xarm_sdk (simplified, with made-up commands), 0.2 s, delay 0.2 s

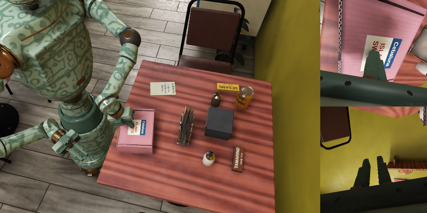R 397 -293 944, 99 -10 -10, 10 100 -1, 16. L 478 -52 913, 36 19 -92, 81 42 40, 0. Base. Camera 873 -465 1910, -28 48 -83, 86 51 0
right.set_servo_cartesian([397.3, -293.3, 943.8, -176.9, 84.0, 177.6])
right.set_gripper_position(123)
left.set_servo_cartesian([478.5, -52.1, 913.3, 156.2, -0.3, 117.2])
left.set_gripper_position(0)
base.move(0.0, 0.0, 0.0)

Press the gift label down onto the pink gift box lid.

right.set_servo_cartesian([397.6, -293.1, 943.6, -176.9, 83.9, 177.6])
left.set_servo_cartesian([474.2, -43.4, 920.8, 156.3, -0.3, 117.1])
base.move(0.0, -0.1, 0.0)
